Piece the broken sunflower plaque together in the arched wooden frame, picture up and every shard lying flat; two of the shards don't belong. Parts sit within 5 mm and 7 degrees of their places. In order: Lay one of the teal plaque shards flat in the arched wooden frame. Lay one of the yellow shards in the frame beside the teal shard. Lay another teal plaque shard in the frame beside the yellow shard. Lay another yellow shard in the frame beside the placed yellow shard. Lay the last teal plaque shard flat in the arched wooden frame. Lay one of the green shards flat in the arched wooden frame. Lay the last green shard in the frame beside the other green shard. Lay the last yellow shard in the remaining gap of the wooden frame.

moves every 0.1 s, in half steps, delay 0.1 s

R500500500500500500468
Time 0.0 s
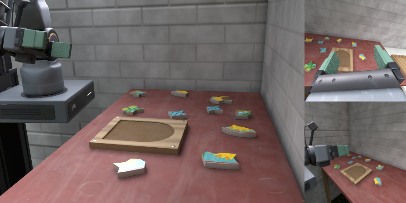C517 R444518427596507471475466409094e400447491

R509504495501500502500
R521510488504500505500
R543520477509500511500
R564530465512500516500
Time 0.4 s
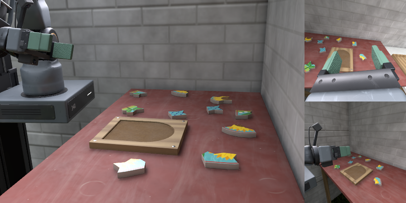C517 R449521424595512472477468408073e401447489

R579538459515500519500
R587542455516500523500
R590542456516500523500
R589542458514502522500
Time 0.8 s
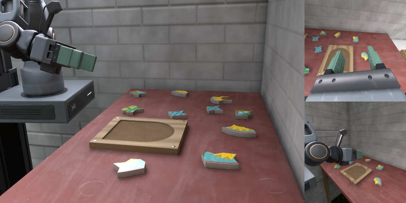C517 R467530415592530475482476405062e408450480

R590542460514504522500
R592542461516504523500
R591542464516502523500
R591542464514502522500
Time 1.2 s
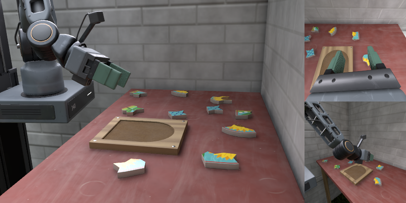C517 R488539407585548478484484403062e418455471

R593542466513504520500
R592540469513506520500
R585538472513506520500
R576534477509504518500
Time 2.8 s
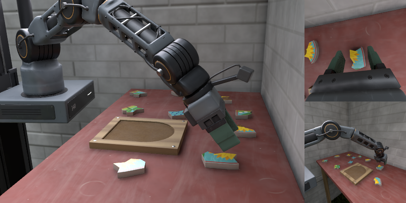C517 R539566392556582488478500402062e454496453

hold
hold
hold
R500506500
R497514500500502500500
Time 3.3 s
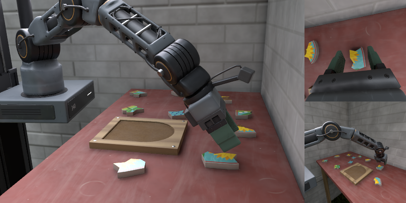C517 R539566392556582488478500402062e454496453

R497524500
R497530500
R500530500
R500528500
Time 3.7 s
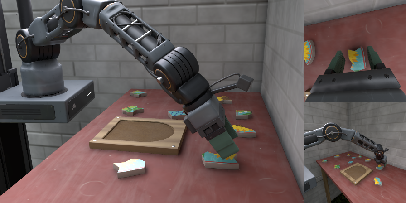C517 R539572392556582487478500403062e455499452

R500520500
R500512500500500500460
R501506502500500500460
R500502503500500500460
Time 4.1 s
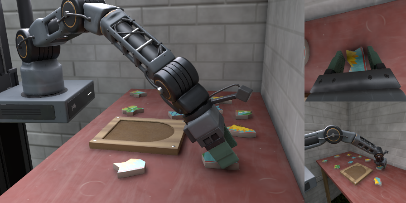C517 R539576392556582487478500403062e455501452

hold
R500498500
R500500500500500500460
R500500500500500500490
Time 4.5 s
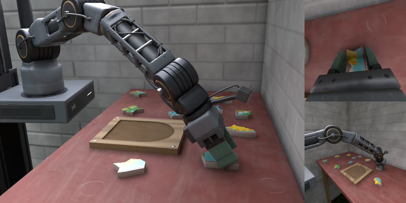C517 R539576392556582487478500403050e455500452

R500500500500500500490
R500500500500500500490
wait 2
R500492500
R498480501
R492468506
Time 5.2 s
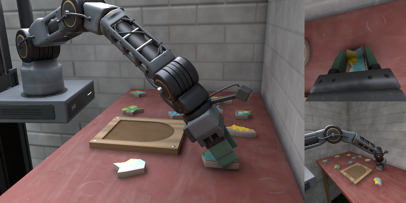C517 R539574392556582487478500403049e455499452

R481460512
R461460525
R438466538
R420478550
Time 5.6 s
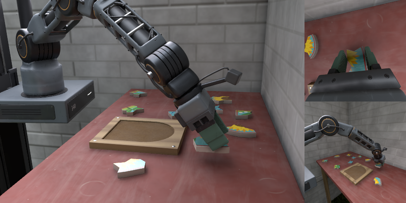C517 R530566398556582487478500403049e449484456

R410492557
R407500557
R406502558
R410504557500500500500
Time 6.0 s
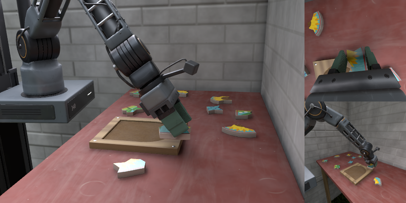C517 R510565410556582487477500403049e439468463

R413508555
R429510545
R445512533
R468512520
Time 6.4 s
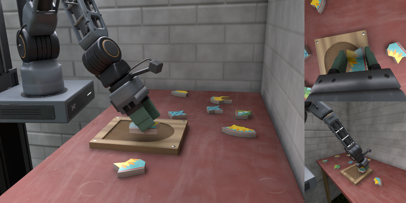C517 R495567420556582487477500403049e431461468

R485508509
hold
hold
R500500500
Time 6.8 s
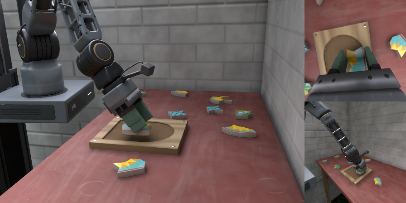C517 R493568421556582487477500403049e431461468

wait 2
R498502501
R498506501500500503500
R501510502
R501512502
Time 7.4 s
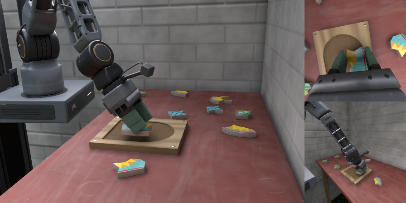C517 R492569421555582487478500403049e431461468

R500512500500502500500
R500510500
R500510500
R500508500
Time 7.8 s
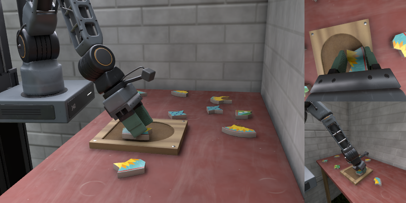C517 R493571422555582486476500403049e432462467

R500506500
R500504500
hold
hold
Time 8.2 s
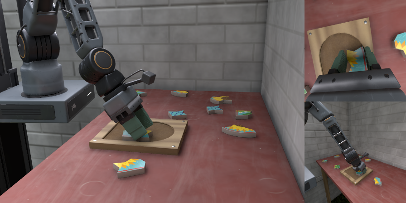C517 R493573421555582486477500403049e433463466

hold
R500500500500500500510
R500500500500500500506
hold
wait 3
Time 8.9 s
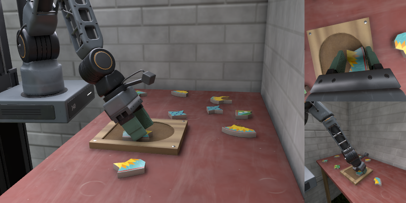C517 R493573421555582486477500403059e433463466

hold
hold
hold
hold
hold
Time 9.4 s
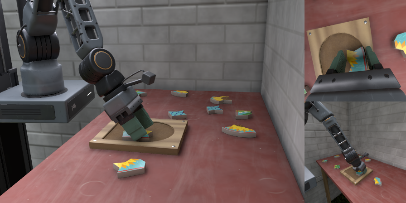C517 R492573421555582486477500403055e433463466

hold
R500492500
R501484502
R509476511500502500500
R518470524500508500529
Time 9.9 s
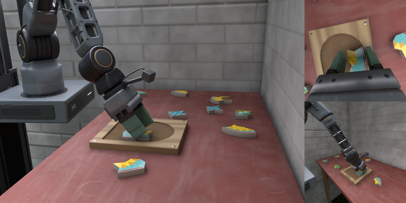C517 R493570422555582486476500403055e432461468

R537470545500516500500
R554478562501524502500
R561490572501526502500
R560498570500526500500
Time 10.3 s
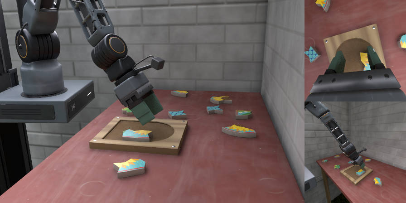C517 R502565433552583479463500407069e435458478

R543502555501520502500
R527502535501512502500
R518500519500508500500
R511498511
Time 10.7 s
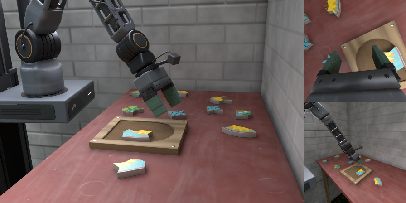C517 R510565443548583472451499413084e439458484

R510500510499504498500
R513500513500506500500
R531502537500512500500
R552502563500522500500
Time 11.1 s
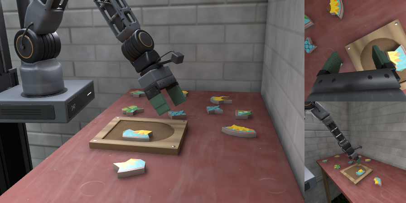C517 R513565446547583470447499415084e441459486

R566502578500528500500
R566502581503530500500
R567502582503530500500
R567502582501530502500
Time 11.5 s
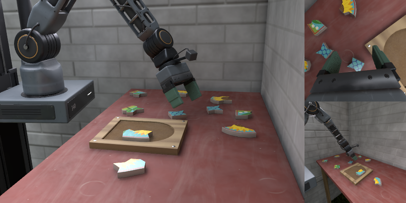C517 R527565463539584461430500429084e451464496

R567502582501530502500
R567502582502530499500
R567502582502530499500
R568502584501530502500
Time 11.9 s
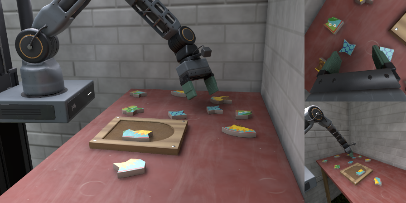C517 R542566482528584454415500447084e462474506

R564506582501528502500
R559510576502526499500
R550512560502522499500
R536514543502516499500
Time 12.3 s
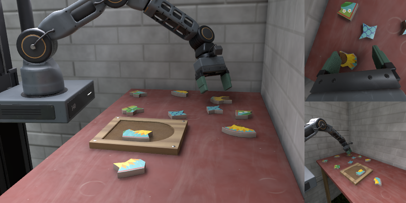C517 R555568499517585450406499467084e472491514

R521514524502508499500
R511510511499504498500
R504506505
R501502502
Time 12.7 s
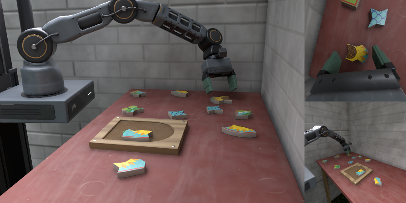C517 R559570504514585449404500473084e474498517

hold
hold
R500506497
R499512496
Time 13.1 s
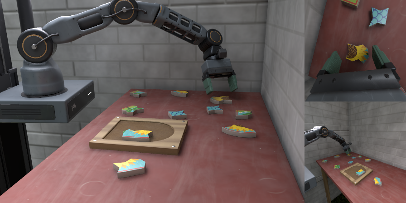C517 R559571504515585449404500473084e474498516

R500520497
R500522500
R500518500
R500512500498500501460
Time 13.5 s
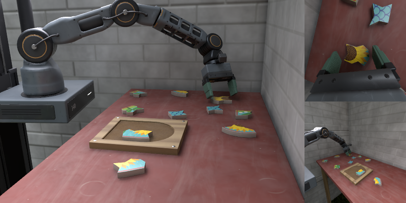C517 R559575504515585449404500473084e475500516

R502504499498500501460
R503500500500500500460
R502498499500500500460
R500500500500500500460
